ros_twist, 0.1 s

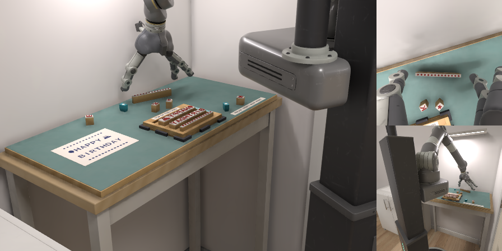R 670 171 942, 29 1 -96, 11 -99 3, 151, tips 0 -88 176, 30 124 157, 0 86 178, -30 125 157. Base. Camera -675 661 1387, 84 -38 -39, -42 -91 -1

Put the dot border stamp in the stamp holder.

twist: {linear: {x: -0.010, y: -0.004, z: -0.041}, angular: {x: 0.00, y: 0.00, z: 0.00}}
gripper: {position: 0.150}
thumb: {thumb_x: 0.000, thumb_y: 0.000, thumb_z: 0.000}
index: {index_x: 0.000, index_y: 0.000, index_z: 0.000}
middle: {middle_x: 0.000, middle_y: 0.000, middle_z: 0.000}
ring: {ring_x: 0.000, ring_y: 0.000, ring_z: 0.000}
cmd_vel: {linear: {x: 0.000, y: 0.000}, angular: {z: 0.00}}
